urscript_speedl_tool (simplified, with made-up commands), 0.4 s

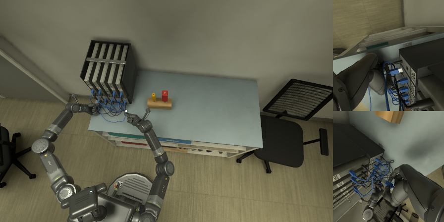R -291 1194 436, -92 -2 39, 12 94 32, 3, tips 18 33 106, 18 58 108, 6 45 63, -10 43 56, -22 42 51. L -511 1303 542, 86 33 38, 34 -94 4, 0, tips 18 -36 106, 20 -51 107, 6 -45 63, -10 -42 56, -22 -42 51. Base. Camera 1354, 1 93 36, 100 -1 0

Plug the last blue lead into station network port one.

right: speedl(in_tool([0.000, 0.000, 0.000, 0.00, 0.00, 0.00]), a=5)
right: rq_move(255)
right: set_thumb([0.000, 0.000, 0.000])
right: set_index([0.000, 0.000, 0.000])
right: set_middle([0.000, 0.000, 0.000])
right: set_ring([0.000, 0.000, 0.000])
right: set_little([0.000, 0.000, 0.000])
left: speedl(in_tool([0.021, 0.004, 0.014, 0.00, -0.03, 0.04]), a=5)
left: rq_move(255)
left: set_thumb([0.000, 0.000, 0.000])
left: set_index([0.000, 0.000, 0.000])
left: set_middle([0.000, 0.000, 0.000])
left: set_ring([0.000, 0.000, 0.000])
left: set_little([0.000, 0.000, 0.000])
set_base([0.000, 0.000, 0.000])
